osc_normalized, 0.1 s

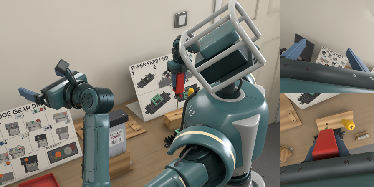R 333 -553 257, 1 -1 -100, -65 -76 0, 42. L 474 295 679, 95 -30 -11, -30 -95 6, 110. Base. Camera -97 1033 1184, 32 -80 -52, -93 -37 0

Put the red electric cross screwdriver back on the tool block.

[0.004, 0.000, -0.010, 0.000, 0.000, 0.000, 0.54, 0.000, 0.000, 0.000, 0.000, 0.000, 0.000, -1.00, 0.000, 0.000, 0.000]
